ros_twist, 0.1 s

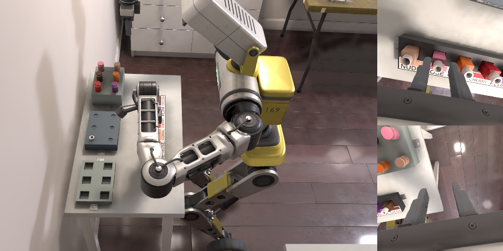R 423 -342 205, 0 0 -100, 0 -100 0, 40. L 334 100 100, 0 0 -100, 0 -100 0, 30. Base. Camera 301 938 1153, -8 -64 -76, -100 3 8

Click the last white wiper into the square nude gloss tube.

right_twist: {linear: {x: 0.000, y: 0.000, z: 0.000}, angular: {x: 0.00, y: 0.00, z: 0.00}}
right_gripper: {position: 0.040}
left_twist: {linear: {x: 0.242, y: -0.031, z: -0.017}, angular: {x: 0.00, y: 0.00, z: 0.00}}
left_gripper: {position: 0.030}
cmd_vel: {linear: {x: 0.000, y: 0.000}, angular: {z: 0.00}}
